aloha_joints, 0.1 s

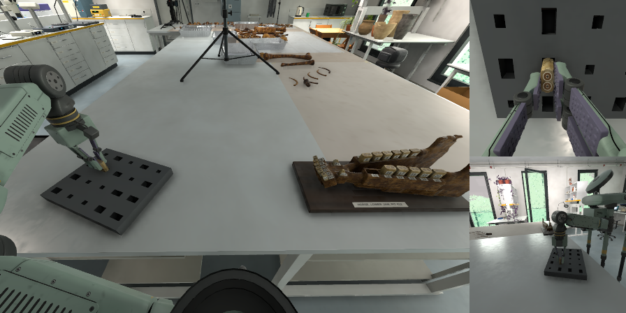R joints -84 103 80 73 81 104 120, 635 433 65, 0 0 -100, -93 36 0, 14. Torso joints 618. Base. Head -1 43. Camera 239 -1 452, 73 -1 -68, -1 -100 0
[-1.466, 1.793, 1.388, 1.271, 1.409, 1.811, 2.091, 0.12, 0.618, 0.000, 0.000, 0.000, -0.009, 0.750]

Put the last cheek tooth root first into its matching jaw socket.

[-1.452, 1.827, 1.370, 1.232, 1.392, 1.843, 2.106, 0.07, 0.618, 0.000, 0.000, 0.000, -0.009, 0.750]
